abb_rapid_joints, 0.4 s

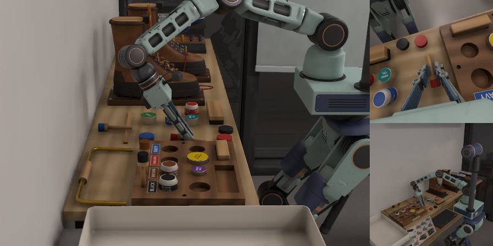R joints -8 66 29 58 -11 90 31, 484 238 30, -56 1 -83, 1 100 0, 22. Torso joints 330. Base. Camera 536 1825 687, -3 -93 -37, -100 3 1
MoveAbsJ [-7.8,66.3,28.6,58.2,-10.6,90.1,31.2], vmax, fine, tool0;
g_MoveTo 21.5;
Set_torso [330.2];
Set_base [0.0,0.0,0.0];

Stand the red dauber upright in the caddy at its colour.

MoveAbsJ [-9.3,72.9,28.5,47.2,-9.2,99.8,29.8], vmax, fine, tool0;
Set_base [0.0,0.2,0.0];
